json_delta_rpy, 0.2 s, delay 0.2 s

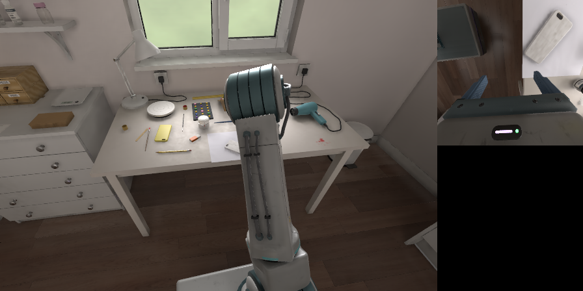R 561 -166 868, -1 0 -100, 100 -3 -1, 103. Base. Head -11 42. Camera 5 134 1420, 72 -14 -67, -20 -98 0

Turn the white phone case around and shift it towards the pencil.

{"arm": {"position": {"x": 38.5, "y": 24.3, "z": -4.6}, "rotation": {"roll": 0.0, "pitch": 0.0, "yaw": -9.8}, "grip": 0.92}}
